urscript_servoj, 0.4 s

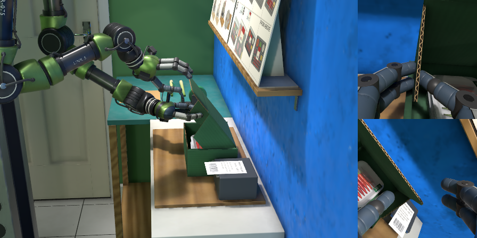R joints -30 -18 126 2 -73 47, 484 -58 310, 92 1 -39, 35 -47 81, 59, tips 0 -38 145, 12 38 147, -12 38 146. L joints -11 -8 68 122 -38 -37, 552 90 142, 99 -4 -15, -4 -100 0, 0, tips 0 6 143, 12 -9 146, -12 -10 146. Torso joints 795. Base. Camera 395 -1361 724, 6 92 -38, 100 -6 0
servoj([-0.5173, -0.3166, 2.1930, 0.0372, -1.2686, 0.8123]) # right
rq_move(135) # right
set_thumb([0.000, -0.038, 0.145]) # right
set_index([0.012, 0.038, 0.147]) # right
set_middle([-0.012, 0.038, 0.146]) # right
servoj([-0.1951, -0.1468, 1.1885, 2.1316, -0.6647, -0.6465]) # left
rq_move(255) # left
set_thumb([0.000, 0.006, 0.143]) # left
set_index([0.012, -0.009, 0.146]) # left
set_middle([-0.012, -0.010, 0.146]) # left
set_torso([0.795])
set_base([0.000, 0.000, 0.0000])

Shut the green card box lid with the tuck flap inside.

servoj([-0.5897, -0.0554, 2.1484, -0.1417, -1.6925, 0.6504]) # right
set_index([0.012, 0.038, 0.146]) # right
servoj([-0.1918, -0.1460, 1.1852, 2.1247, -0.6634, -0.6402]) # left
rq_move(254) # left
set_thumb([0.000, -0.006, 0.138]) # left
set_index([0.012, 0.003, 0.141]) # left
set_middle([-0.012, -0.004, 0.144]) # left
set_base([0.000, 0.000, 0.0002])
